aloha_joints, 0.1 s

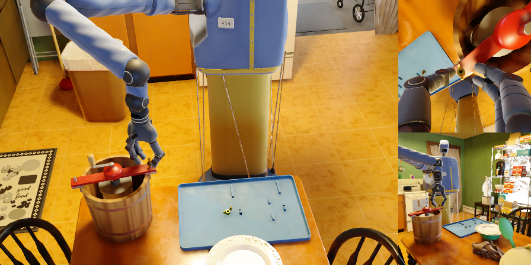R joints 115 51 -123 115 -72 8 -91, 687 -336 283, 0 0 -100, -47 -88 -1, 38, tips 0 -31 177, 15 29 178, -15 29 178. Torso joints 782. Base. Camera 1951 -16 1436, -77 -8 -63, -6 100 -5
[2.010, 0.886, -2.147, 2.006, -1.249, 0.144, -1.582, 0.25, 0.000, -0.031, 0.177, 0.015, 0.029, 0.178, -0.015, 0.029, 0.178, 0.782, 0.000, 0.000, 0.000]

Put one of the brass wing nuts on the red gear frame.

[2.018, 0.917, -2.161, 1.982, -1.256, 0.148, -1.636, 0.25, 0.000, -0.030, 0.177, 0.015, 0.029, 0.178, -0.015, 0.030, 0.178, 0.783, 0.000, 0.000, 0.000]
